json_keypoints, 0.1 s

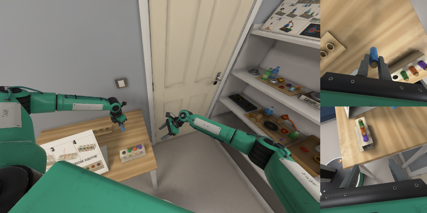R 535 138 147, -31 63 -71, 90 45 0, 70. L 519 440 136, 0 1 -100, -25 -97 -1, 21. Base. Camera 136 27 792, 69 21 -69, 29 -96 0
{"right": {"points": [572.5, 62.6, 232.0, 494.5, 118.1, 146.7, 575.3, 158.2, 146.6]}, "left": {"points": [519.0, 439.3, 256.1, 513.3, 420.6, 135.9, 523.8, 460.3, 136.3]}, "base": [0.0, 0.0, 0.000]}

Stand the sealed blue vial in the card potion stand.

{"right": {"points": [572.2, 62.6, 232.0, 494.3, 118.1, 146.6, 575.1, 158.2, 146.6]}, "left": {"points": [470.4, 411.4, 255.1, 465.1, 394.6, 135.0, 474.2, 429.8, 135.2]}, "base": [0.1, -0.1, 0.000]}
